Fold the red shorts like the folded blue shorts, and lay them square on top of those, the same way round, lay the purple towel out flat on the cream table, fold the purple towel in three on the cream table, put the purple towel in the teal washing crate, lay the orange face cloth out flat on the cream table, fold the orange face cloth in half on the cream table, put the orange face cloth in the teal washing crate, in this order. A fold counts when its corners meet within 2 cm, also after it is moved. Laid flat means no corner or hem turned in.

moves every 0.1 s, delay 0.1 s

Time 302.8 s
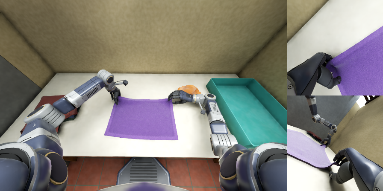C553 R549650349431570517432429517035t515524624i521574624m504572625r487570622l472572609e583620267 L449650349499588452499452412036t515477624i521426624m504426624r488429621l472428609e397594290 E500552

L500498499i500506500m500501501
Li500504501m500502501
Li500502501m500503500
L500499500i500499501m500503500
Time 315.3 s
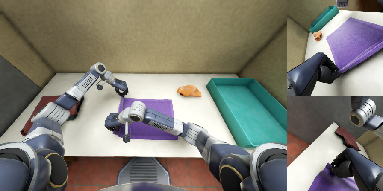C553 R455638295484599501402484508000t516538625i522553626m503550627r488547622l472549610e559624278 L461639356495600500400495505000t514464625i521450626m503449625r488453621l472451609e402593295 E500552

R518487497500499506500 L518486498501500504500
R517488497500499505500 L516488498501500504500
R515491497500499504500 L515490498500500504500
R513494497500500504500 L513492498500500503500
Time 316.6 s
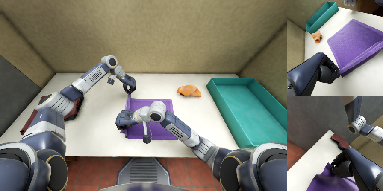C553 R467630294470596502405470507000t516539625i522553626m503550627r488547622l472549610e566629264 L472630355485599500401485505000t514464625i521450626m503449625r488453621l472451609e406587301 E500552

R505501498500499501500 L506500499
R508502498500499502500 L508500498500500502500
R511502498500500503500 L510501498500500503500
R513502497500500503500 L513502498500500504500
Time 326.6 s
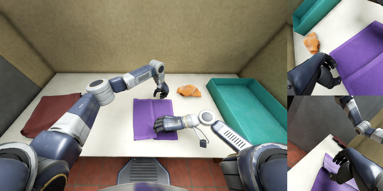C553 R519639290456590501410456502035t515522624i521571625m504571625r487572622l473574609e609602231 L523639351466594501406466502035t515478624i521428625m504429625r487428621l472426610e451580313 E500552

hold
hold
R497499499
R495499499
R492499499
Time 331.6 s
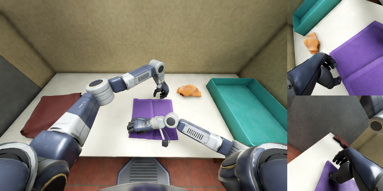C553 R482647293458591501409458502035t515522624i521571625m504571625r487572622l473574609e594616257 L522638351467594500406467502035t515478624i521428625m504429625r487428621l472426610e450580312 E500552

R500489499500500498500 L495497498500500498500
R501489499500500498500e503493510 L493496498500500498500
R504489499500500498500t500501501e505492508 L490496497500500497500
R508490500500500497500e506493504 L487497497500500497500
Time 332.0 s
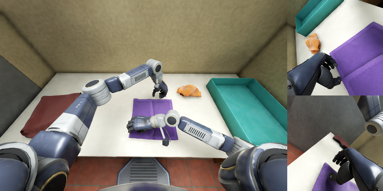C553 R483643293460592501408460502035t515522624i521571625m504571625r487572622l473574609e596613260 L519637351470595500405470502035t515478624i521428625m504429625r487428621l472426610e445581313 E500552

R516491500500500497500 L482496496500500497500
R524492501500500497500 L479495496500500497500
R532492501500500497500 L476496495500500497500
R537492502500500497500 L474496494500500497500e472504495
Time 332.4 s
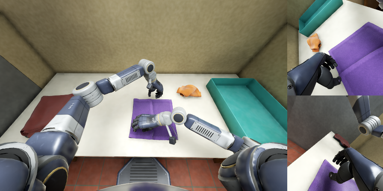C553 R494639294464593501407464502034t515522625i521571625m504571625r487572622l473574609e603608256 L511635350475597501403475502035t515478624i521428625m504429625r487428621l472426610e434584311 E500552

R542494503500499497500 L473496494500500497500e471503494
R544494504500499497500 L472496493500500498500
R545494505500500497500 L473497492499500498500
R545495506500500497500 L474497491499500497500
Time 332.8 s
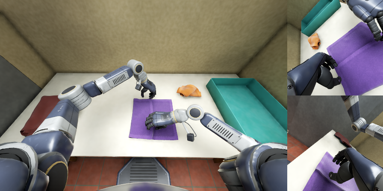C553 R514636295468595501405468502034t515523625i521571625m504571625r487572622l473574609e610601245 L499633347479598501402479502035t515478624i521428625m504429625r487428621l472426610e421586308 E500552

R543496506499500496500e510485482 L476497491500500497500
R540497506499500496500e509485488 L479497490500500497500
R534498507500500497500e507488492 L484498490500500497500
R529499508500500497500 L489499489500500498500
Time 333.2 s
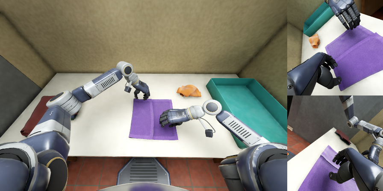C553 R532635298473596501404473502034t515523625i521571625m504571625r487572622l473574609e614595237 L490633343484599501401484502035t515478624i521428625m504429625r487428621l472426610e411590303 E500552

R522499511500500497500 L494499486499500498500
R516499515500500497500 L497499482499500498500
R513500523500500497500 L500499474e489505490
R512500531 L501500467500500499500e488506488
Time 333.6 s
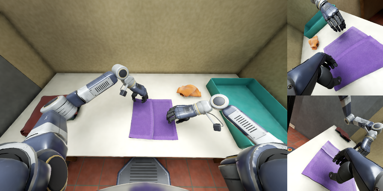C553 R541635306477597500403477502034t515523625i521571625m504571625r487572622l473574609e615593241 L489633335486599500401486502035t515478624i521428625m504429625r487428621l472426610e406592298 E500552

R511500538500500498500 L502500460e488510486
R510501542500501498500 L502500455500500499500e488511485
R509501545501501498500 L503499454500501499500e490510486
R509500544501501498500 L504499455499501499500e492509487
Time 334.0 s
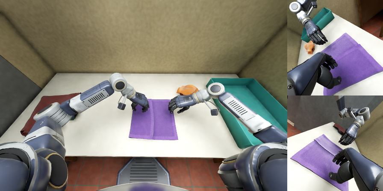C553 R546636324479598500402479503034t515523625i521571625m504571625r487572622l473574609e613591257 L490632316488599501401488502035t515478624i521428625m504429625r487428621l472426610e401597292 E500552

R507500541500500498500 L505500458499500499500e496508490
R505501536500500498500 L505500463500500499500e497508491
R503501527501501498500 L505500472500501498500e499507494
R501501518501501497500 L507500480
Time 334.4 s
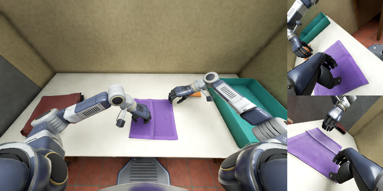C553 R549636340482598500402482503034t515523625i521571625m504571625r487572622l473574609e609588271 L492633301490599500401490503035t515478624i521428625m504429625r487428621l472426610e399600288 E500552

R500502512 L510500485
R500502509500501498500 L513501489500500499500
R499503507500501498500 L518504491500500498500
R498503506501500498500 L522505492
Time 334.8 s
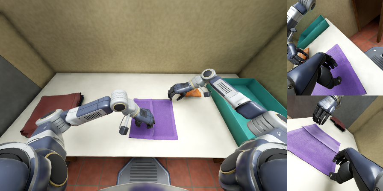C553 R549637345485599500401485504034t515523625i521571625m504571625r487572622l473574609e607587276 L498633295492600500400492503035t515478624i521428625m504429625r487428621l472426610e403602290 E500552

R498504505501500498500 L526506493500501499500
R498505505500501498500 L530507493
R498505505500501498500 L533508493500500498500
R497506504500500498500e496497507 L536509494
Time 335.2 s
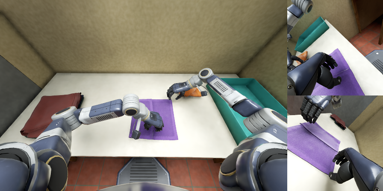C553 R549640348488599500401488505034t515523625i521571625m504571625r487572622l473574609e605587278 L511637292493600500400493504035t515478624i521428625m504429625r487428621l472426610e415605295 E500552

R496506503500500498500 L539510495500500498500
R496506502500501498500 L540510495e535500512
R495506501 L538510496e533498510
R495505500500500499500 L534509498501500498500e530499506
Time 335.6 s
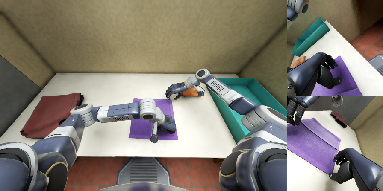C553 R547643350490600500401490506034t515523625i521571625m504571625r487572622l473574609e604586280 L529642290494600499400494504035t515478624i521428625m504429625r487428621l472426610e431605300 E500552

R495504500500500498500 L529507498
R495503500 L523506498
R496502499 L517504499
R497502499 L512502499500500499500
